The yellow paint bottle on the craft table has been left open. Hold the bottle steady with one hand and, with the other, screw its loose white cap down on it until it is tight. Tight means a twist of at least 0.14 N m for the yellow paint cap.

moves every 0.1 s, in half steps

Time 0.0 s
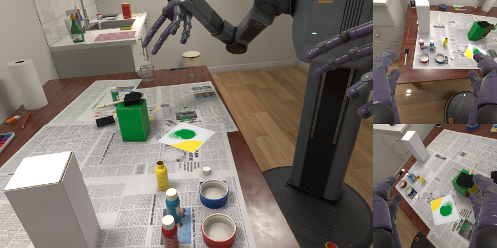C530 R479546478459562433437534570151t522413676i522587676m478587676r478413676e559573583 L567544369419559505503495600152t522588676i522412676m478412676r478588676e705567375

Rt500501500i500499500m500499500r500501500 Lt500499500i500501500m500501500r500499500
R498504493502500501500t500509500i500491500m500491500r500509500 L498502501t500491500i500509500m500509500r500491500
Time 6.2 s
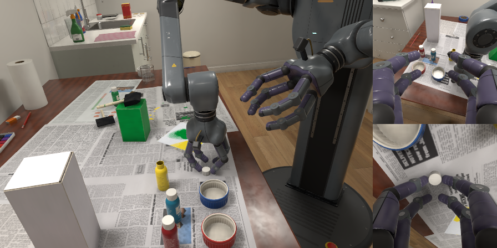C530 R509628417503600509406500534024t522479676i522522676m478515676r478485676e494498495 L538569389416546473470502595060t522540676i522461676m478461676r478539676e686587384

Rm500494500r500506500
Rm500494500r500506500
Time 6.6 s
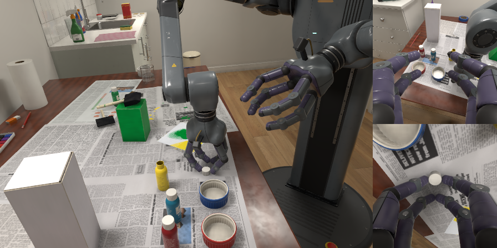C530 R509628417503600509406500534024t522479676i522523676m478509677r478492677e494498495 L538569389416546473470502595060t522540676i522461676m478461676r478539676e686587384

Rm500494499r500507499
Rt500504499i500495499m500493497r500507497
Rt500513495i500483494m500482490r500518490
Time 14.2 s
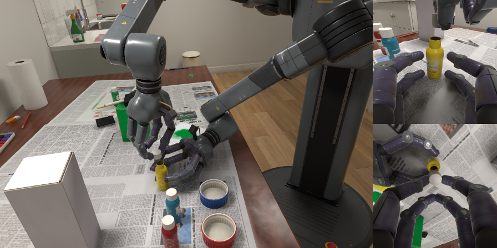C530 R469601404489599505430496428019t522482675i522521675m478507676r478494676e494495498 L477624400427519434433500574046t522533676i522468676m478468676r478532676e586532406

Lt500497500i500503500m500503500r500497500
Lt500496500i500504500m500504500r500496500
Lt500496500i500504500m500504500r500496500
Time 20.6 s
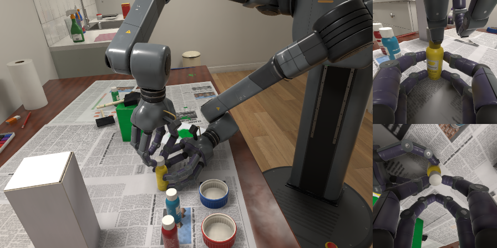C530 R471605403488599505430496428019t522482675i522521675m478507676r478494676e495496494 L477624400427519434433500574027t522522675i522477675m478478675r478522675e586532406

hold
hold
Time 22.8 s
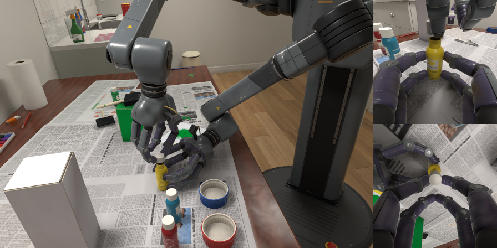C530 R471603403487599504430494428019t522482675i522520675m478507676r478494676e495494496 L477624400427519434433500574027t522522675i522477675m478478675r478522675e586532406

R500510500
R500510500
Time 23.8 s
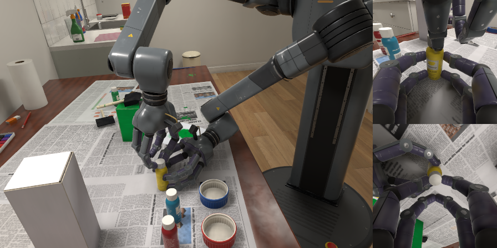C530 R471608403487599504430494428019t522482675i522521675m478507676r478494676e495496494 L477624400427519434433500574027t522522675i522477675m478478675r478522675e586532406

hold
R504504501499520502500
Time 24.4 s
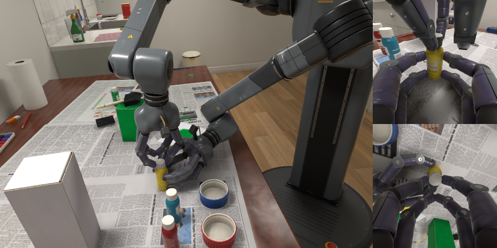C530 R474608404491599509404494474019t522482675i522520675m478507676r478494676e496496492 L477624400427519434433500574027t522522675i522477675m478478675r478522675e586532406

R518504501498598499500e505500483
R518504496498602499500e504500485
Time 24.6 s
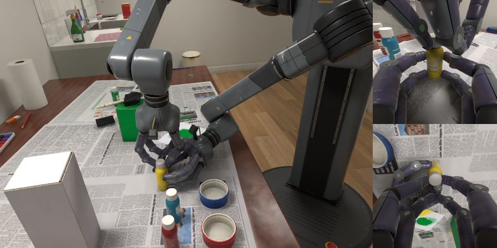C530 R476608404495599511401494511019t522482675i522520675m478507676r478494676e496495491 L477624400427519434433500574027t522522675i522477675m478478675r478522675e586532406

R516504494500602500500e504500485
R515504492500602500500
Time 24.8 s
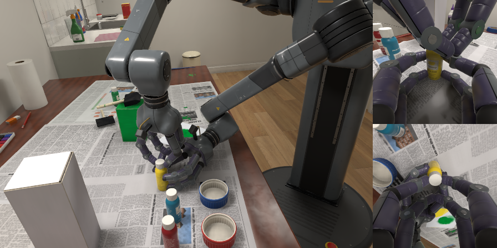C530 R478608403500599512412494548019t522482675i522520675m478507676r478494676e497495489 L477624400427519434433500574027t522522675i522477675m478478675r478522675e586532406

R513504489498602499500
R510504486498602499500
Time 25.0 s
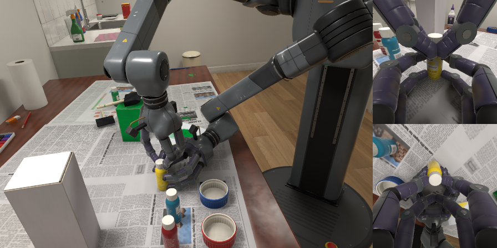C530 R480608402504599510436495577019t522482675i522520675m478507676r478494676e497495488 L477624400427519434433500574027t522522675i522477675m478478675r478522675e586532406

R507504483499602498500
R503504482499600498500e498506499
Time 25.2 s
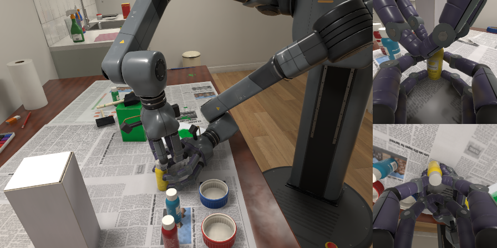C530 R481608400509599507470496595019t522482675i522520675m478507676r478494676e497495487 L477624400427519434433500574027t522522675i522477675m478478675r478522675e586532406

R500504484498600499500e496504505
R496504484498602499500e498498506
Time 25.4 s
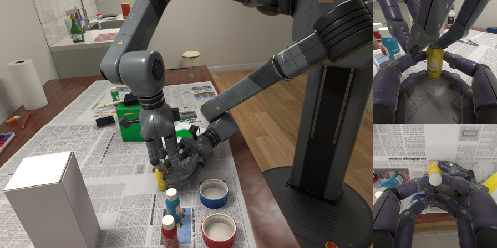C530 R481609398510599503507497600019t522482675i522520675m478507676r478494676e497495488 L477624400427519434433500574027t522522675i522477675m478478675r478522675e586532406

R494502484498602499500e501494504
R492502485498602499500e501492504
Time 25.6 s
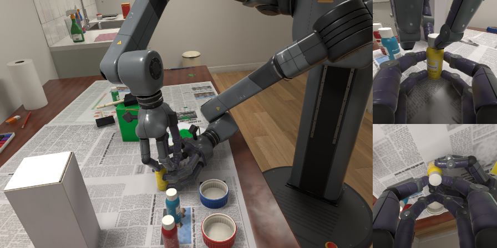C530 R480609396511599498544497590019t522482675i522520675m478507676r478494676e497494488 L477624400427519434433500574027t522523675i522477675m478478675r478522675e586532406

R489504489499602498500e503490505
R486502490499602498500e503488503
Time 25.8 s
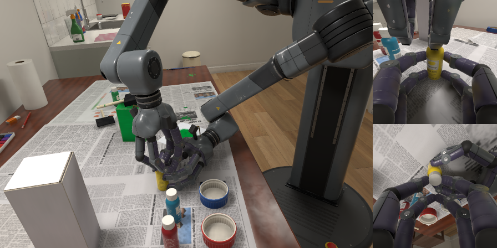C530 R479609394510599493574497567019t522482675i522520675m478507676r478494676e498493489 L477624400427519434433500574027t522523675i522477675m478478675r478522675e586532406

R483502493498600499500e502488509
R485504496498596499500e502488509
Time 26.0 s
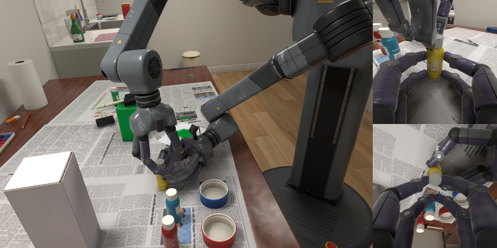C530 R477609393507599489594498535019t522482675i522520675m478507676r478494676e498492489 L477624400427519434433500574027t522523675i522477675m478478675r478522675e586532406

R484502500498592499500e502490507
R485502502498590499500e502490507
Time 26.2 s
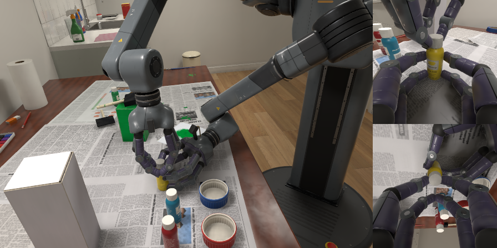C530 R475609393503599487600497501019t522482675i522520675m478507676r478494676e498490490 L477624400427519434433500574027t522523675i522477675m478478675r478522675e586532406

R484504504498590499500e500492506
R486504506498588499500e501492504
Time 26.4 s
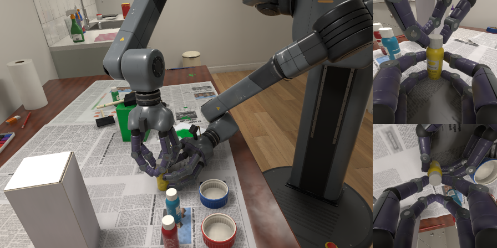C530 R473609393498599486595497468019t522482675i522520675m478507676r478494676e498489491 L477624400427519434433500574027t522523675i522477675m478478675r478522675e586532406

R487502509498586499500e501494502
R491502512498586499500t501521491i499469486e501496502
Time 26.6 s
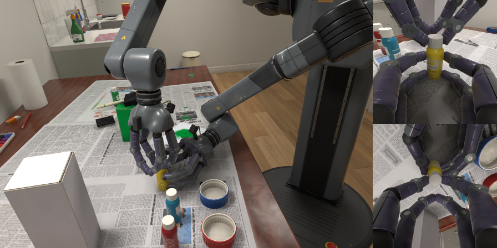C530 R471609394494599487579496439019t522482675i522520675m478507676r478494676e499488491 L477624400427519434433500574027t522523675i522477675m478478675r478522675e586532406

R492504512498586499500e502496501
R492504512499582498500e501498498
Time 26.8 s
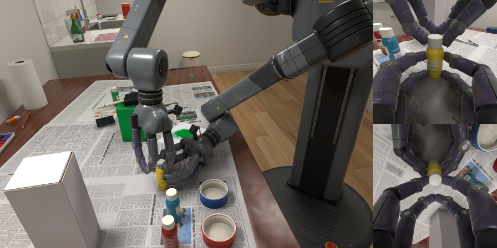C530 R470609396491599488556495417019t522482675i522520675m478507676r478494676e499488491 L477624400427519434433500574027t522522675i522477675m478478675r478522675e586532406

R495502511499568498500e501500498
R498504508500548500500t500514495i499479492m500478489r500522489e501502498
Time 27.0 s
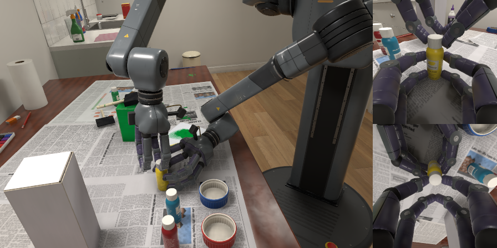C530 R470609397489599490535495406019t523482675i522521675m478507676r478494676e499488491 L477624400427519434433500574027t522522675i522477675m478478675r478522675e586532406

R501502504500524500500t500503499i500495499m500494498r500505498e501502498
R501502502500508500500t500499500i500501500m500501500r500499500
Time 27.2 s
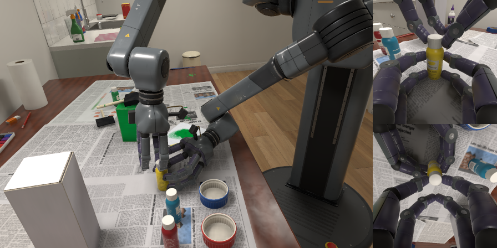C530 R470609397489599491528495404021t522481676i522522676m478508677r478493677e499488491 L477624400427519434433500574027t522522675i522477675m478478675r478522675e586532406

Rt500498500i500502500m500502500r500498500
Rt500497499i500502499m500503499r500497499
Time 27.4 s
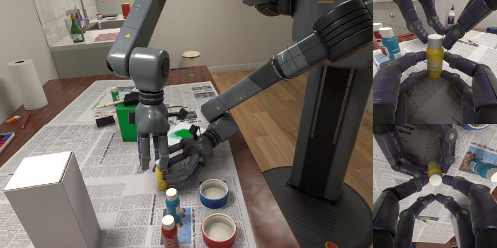C530 R470609398488599491528495404024t522480676i522523676m478509677r478491677e499488491 L477624400427519434433500574027t522522675i522477675m478478675r478522675e586532406

Rt500495500i500504500m500506499r500494499
R501500498t500491500i500510500m500517499r500482499
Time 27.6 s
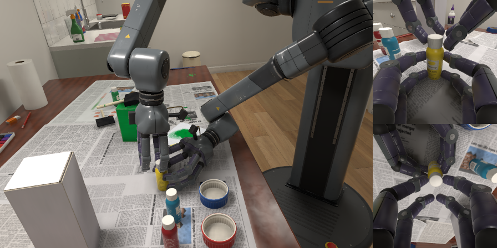C530 R470609398488599491528495404030t522477675i522526675m478513676r478488676e499488491 L477624400427519434433500574027t522522675i522477675m478478675r478522675e586532406

Rt500495501
Rt500499500i500503500m500511500
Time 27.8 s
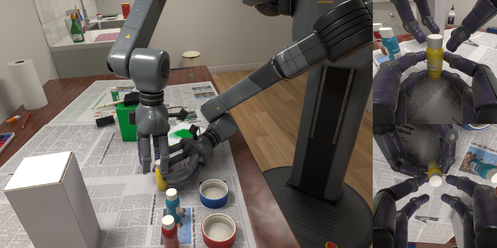C530 R470609397488599491528495404041t522472676i522532676m478524676r478476676e499488491 L477624400427519434433500574027t522522675i522477675m478478675r478522675e586532406

Rt500501500i500497500
R501498498502492501500i500494500
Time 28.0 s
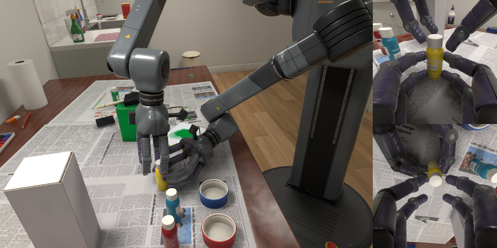C530 R470609397488599491529495404037t522473676i522530676m478526676r478473676e499488491 L477624400427519434433500574027t522522675i522477675m478478675r478522675e586532406

R502498494502474499500
R505500491505452495500
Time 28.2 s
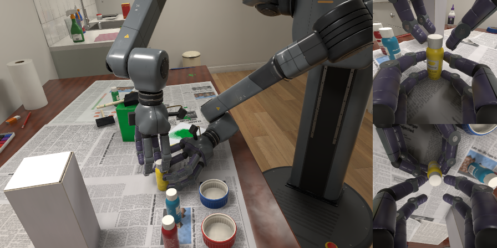C530 R470609397490599491541496409035t522473676i522527675m478527676r478473676e499489491 L477624400427519434433500574027t522522675i522477675m478478675r478522675e586532406

R507502489510432494500
R508502486512418495500e490534491
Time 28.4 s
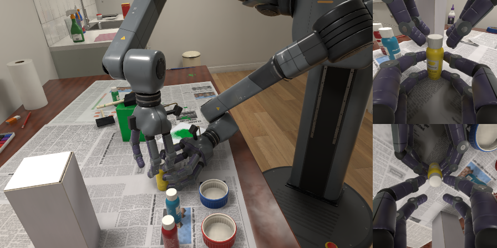C530 R471609395495600493565498424034t522473676i522526675m478527676r478473676e498491491 L477624400427519434433500574027t522522675i522477675m478478675r478522675e586532406

R512500485514410495500e492534483
R515500490513404497500
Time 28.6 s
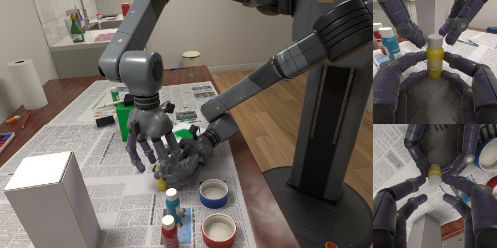C530 R472609394498600497587500451034t522473676i522526675m478527676r478473676e497495489 L477624400427519434433500574027t522522675i522477675m478478675r478522675e586532406

R519500493508400500500
R520500495504400501500
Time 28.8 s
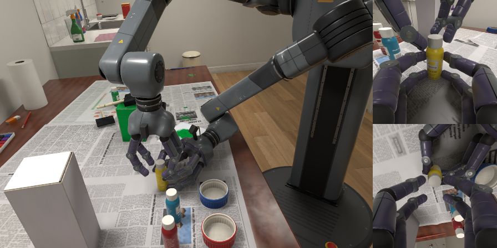C530 R474609393498600499599501487034t522473676i522526675m478527676r478473676e497497488 L477624400427519434433500574027t522522675i522477675m478478675r478522675e586532406

R519500499502406501500e502496499
R516500502502416501500
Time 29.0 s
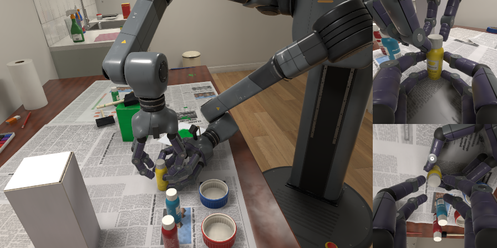C530 R476609393499600499598502522034t522473676i522526675m478527676r478473676e497497487 L477624400427519434433500574027t522522675i522477675m478478675r478522675e586532406

R512498501501430502500
R510500503502448501500
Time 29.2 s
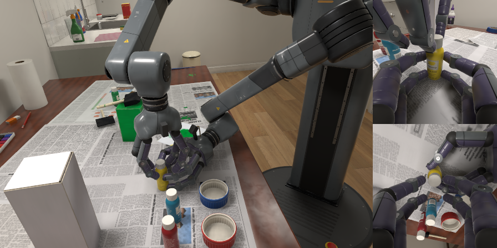C530 R478609394498600499589502545034t522473676i522526675m478527676r478473676e497496488 L477624400427519434433500574027t522522675i522477675m478478675r478522675e586532406

R505500504500472500500 Li500530486
hold
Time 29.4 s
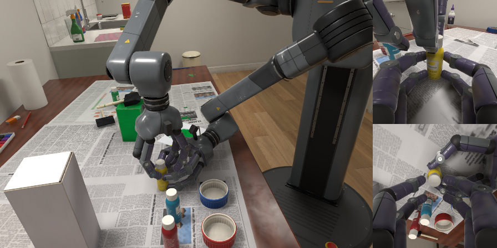C530 R478609394498600499585502552034t522473676i522526675m478527676r478473676e497496488 L477624400427519434433500574027t522522675i522477675m478478675r478522675e586532406

hold
hold
Ri500501500
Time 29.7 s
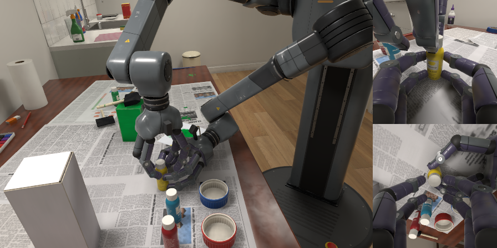C530 R478609394498600499586502552034t522473676i522526675m478527676r478473676e496496489 L477624400427519434433500574026t522522675i522477675m478478675r478522675e586532406

Rt500504499i500494498m500493498r500506498
Rt500503500i500498500m500497500r500503500
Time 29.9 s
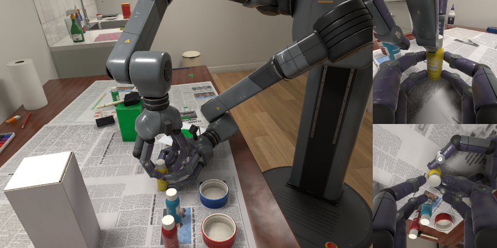C530 R478609394498600499586502552029t522475675i522524675m478524675r478476675e496496489 L477624400427519434433500574026t522522675i522477675m478478675r478522675e586532406

Rt500505499i500493498m500493498r500507498
Rt500500501i500501501m500501501r500499501
Rt500503499i500495499m500495499r500505499
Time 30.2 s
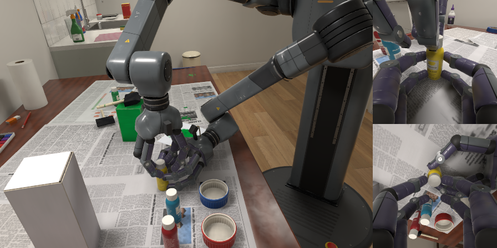C530 R478609394498600499586502551025t522478675i522522674m478521675r478479674e496496489 L477624400427519434433500574026t522522675i522477675m478478675r478522675e586532406

Rt500503501i500499502m500498502r500502502
Ri500498501m500497501
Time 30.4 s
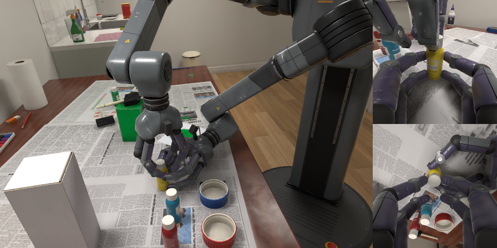C530 R478609394498600499586502551023t522479675i522521675m478519675r478480675e496496489 L477624400427519434433500574026t522522675i522477675m478478675r478522675e586532406

Rt500498501i500503501m500497501r500503501
Rm500495500r500505500
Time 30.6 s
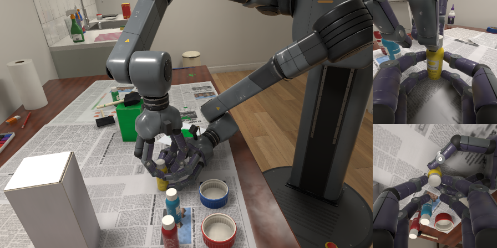C530 R478609394498600499586502551024t522479676i522522676m478518676r478481676e496496489 L477624400427519434433500574026t522522675i522477675m478478675r478522675e586532406

Rm500495500r500506500
Rm500495500r500505500
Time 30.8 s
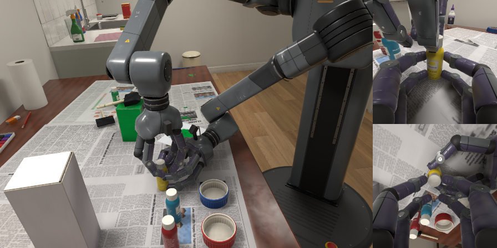C530 R478609394498600499586502551028t522477676i522524676m478515676r478484676e496496489 L477624400427519434433500574026t522522675i522477675m478478675r478522675e586532406

Rm500495500r500506500
Rm500495500r500506500
